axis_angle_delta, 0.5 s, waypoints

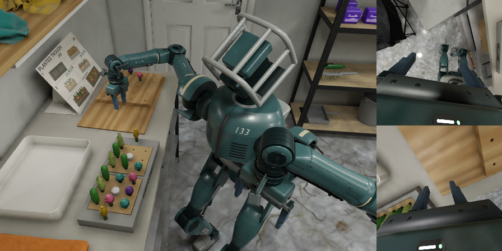R 186 -570 142, 0 0 -100, -93 -37 0, 50. L 319 260 352, 0 0 -100, 0 -100 0, 110. Base. Camera 727 416 960, -54 -53 -66, -71 70 2

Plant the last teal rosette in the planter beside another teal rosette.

right position: -8.2 -16.1 -3.2; rotation: -0.01 0.01 -1.00 8.5
left position: 0.0 0.0 0.0
base: 0.0 0.0 0.0
